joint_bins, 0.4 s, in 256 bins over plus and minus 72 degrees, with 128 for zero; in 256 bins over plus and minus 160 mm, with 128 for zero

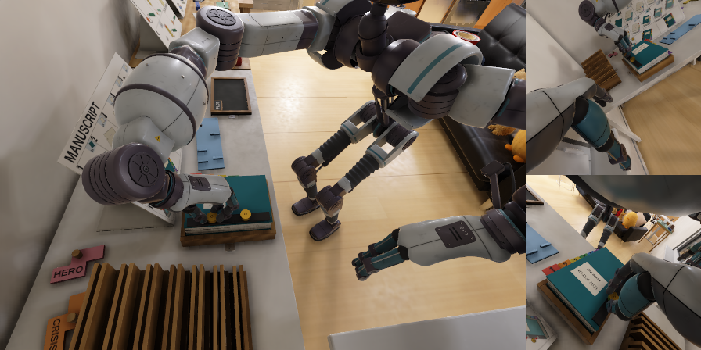R joints 133 -5 -100 50 -46 105 63, 744 185 100, 1 -1 -100, -99 10 -1, 13, tips 21 41 152, 34 71 154, 9 77 154. L joints 97 116 -57 132 106 -49 -5, 475 478 156, 0 0 -100, -92 39 0, 119, tips 22 14 152, 30 -130 154, 6 -130 154. Torso joints 283. Base. Camera 820 481 614, -37 -52 -77, -86 50 8

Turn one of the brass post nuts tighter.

126 130 131 129 127 126 135 0 127 128 128 127 126 128 128 124 127 128 128 128 128 128 128 128 255 128 128 128 128 128 128 128 128 128 129 128 128 128
